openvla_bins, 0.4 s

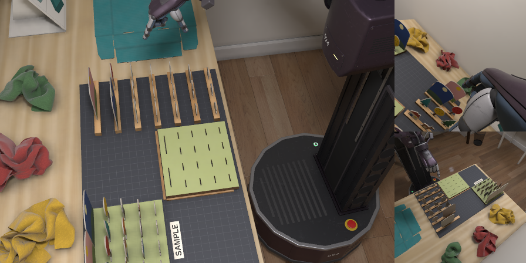R -78 -240 1201, 0 56 83, -97 19 -13, 61, tips 13 -11 103, 13 89 104, 5 37 63, -8 34 56, -18 33 50. Base. Camera 1206, 0 -56 -83

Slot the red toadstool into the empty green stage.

128 128 128 128 128 128 192 128 128 128 128 128 128 128 128 128 128 128 128 128 128 128 63 181 117
